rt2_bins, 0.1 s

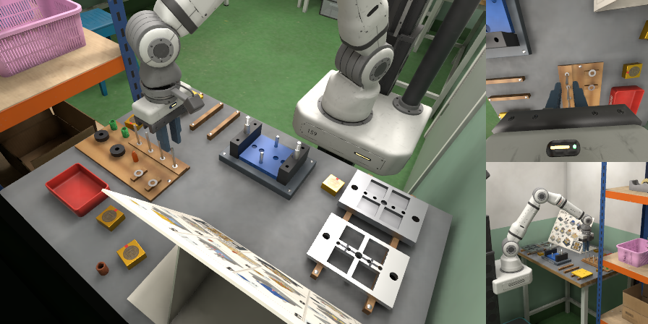R 548 -224 92, 0 0 -100, 100 1 0, 22. Camera 850 153 545, -57 -36 -74, -58 81 6

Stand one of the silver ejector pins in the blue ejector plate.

0 128 128 121 128 128 128 205
